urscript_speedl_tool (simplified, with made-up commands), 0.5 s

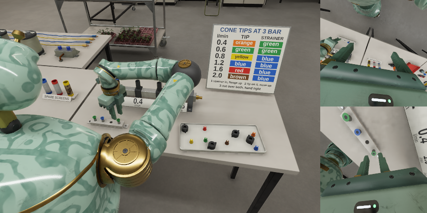R -204 602 637, 0 100 -1, 54 1 84, 27. L -482 303 513, 0 100 1, -100 0 5, 110. Base. Camera 674, -2 66 75, 100 4 0

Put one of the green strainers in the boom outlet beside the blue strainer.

right: speedl(in_tool([0.001, 0.002, 0.027, 0.00, 0.00, 0.00]), a=5)
right: rq_move(193)
left: speedl(in_tool([0.000, 0.000, 0.000, 0.00, 0.00, 0.00]), a=5)
left: rq_move(0)
set_base([0.000, 0.000, 0.000])
